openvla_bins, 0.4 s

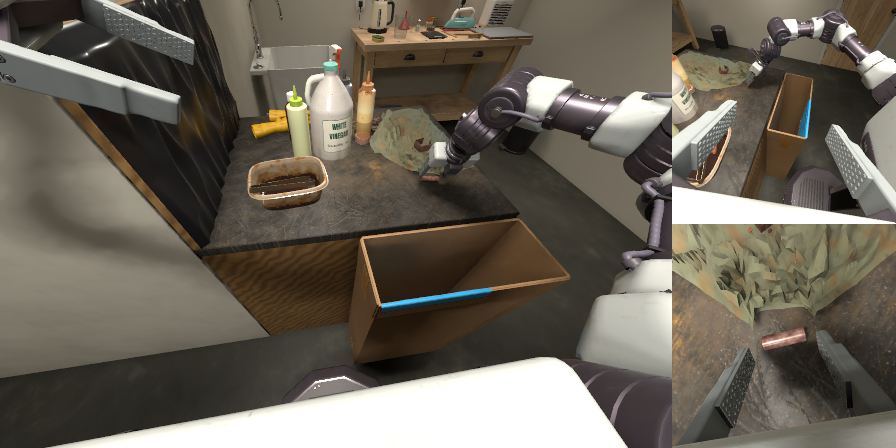R 305 -158 691, 2 18 98, 100 3 -2, 70. L -154 -142 210, 85 9 52, 23 82 -53, 104. Camera 480, 0 -63 -77

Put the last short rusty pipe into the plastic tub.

129 134 148 126 129 129 172 128 128 129 128 128 128 255
